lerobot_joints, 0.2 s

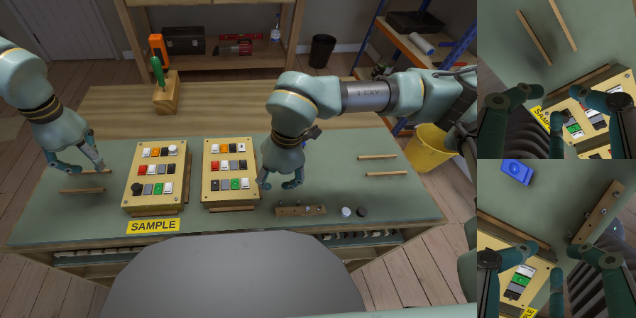R joints 86 34 -90 124 -130 109 56, 390 -115 110, 0 0 -100, -100 0 0, 38, tips 0 -35 147, 20 12 147, -20 12 147. L joints 97 61 -98 112 -121 105 17, 446 325 148, 0 0 -100, 100 -1 0, 37, tips 0 27 146, 23 -14 147, -23 -14 147. Torso joints 327. Base. Head -4 52. Camera 100 -4 579, 61 -4 -79, -7 -100 0
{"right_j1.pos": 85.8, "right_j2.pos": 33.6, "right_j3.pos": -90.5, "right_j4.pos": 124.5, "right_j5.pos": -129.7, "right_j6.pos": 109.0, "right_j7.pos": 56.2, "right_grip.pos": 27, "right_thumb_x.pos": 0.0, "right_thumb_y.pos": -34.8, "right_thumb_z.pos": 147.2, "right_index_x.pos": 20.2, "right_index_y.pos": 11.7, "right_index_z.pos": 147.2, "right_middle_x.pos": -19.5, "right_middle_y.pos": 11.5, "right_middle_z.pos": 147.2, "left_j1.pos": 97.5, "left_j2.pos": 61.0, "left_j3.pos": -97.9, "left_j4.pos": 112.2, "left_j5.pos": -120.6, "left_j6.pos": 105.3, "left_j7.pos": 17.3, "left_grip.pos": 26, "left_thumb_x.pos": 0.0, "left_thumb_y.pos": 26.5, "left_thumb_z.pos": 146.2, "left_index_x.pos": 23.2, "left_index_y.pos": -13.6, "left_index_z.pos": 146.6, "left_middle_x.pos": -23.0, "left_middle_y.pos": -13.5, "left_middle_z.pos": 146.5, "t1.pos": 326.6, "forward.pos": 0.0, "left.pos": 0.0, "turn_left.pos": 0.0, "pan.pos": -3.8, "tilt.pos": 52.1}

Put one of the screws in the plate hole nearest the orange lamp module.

{"right_j1.pos": 84.6, "right_j2.pos": 36.0, "right_j3.pos": -91.2, "right_j4.pos": 127.6, "right_j5.pos": -131.0, "right_j6.pos": 108.5, "right_j7.pos": 57.2, "right_grip.pos": 17, "right_thumb_x.pos": 0.0, "right_thumb_y.pos": -21.2, "right_thumb_z.pos": 146.2, "right_index_x.pos": 15.9, "right_index_y.pos": 9.4, "right_index_z.pos": 146.2, "right_middle_x.pos": -15.9, "right_middle_y.pos": 9.3, "right_middle_z.pos": 146.1, "left_j1.pos": 97.5, "left_j2.pos": 61.0, "left_j3.pos": -97.9, "left_j4.pos": 112.2, "left_j5.pos": -120.6, "left_j6.pos": 105.3, "left_j7.pos": 17.3, "left_grip.pos": 26, "left_thumb_x.pos": 0.0, "left_thumb_y.pos": 26.3, "left_thumb_z.pos": 146.4, "left_index_x.pos": 22.5, "left_index_y.pos": -13.1, "left_index_z.pos": 146.5, "left_middle_x.pos": -22.9, "left_middle_y.pos": -13.2, "left_middle_z.pos": 146.4, "t1.pos": 326.5, "forward.pos": 0.2, "left.pos": 0.1, "turn_left.pos": 0.0, "pan.pos": -3.8, "tilt.pos": 52.1}
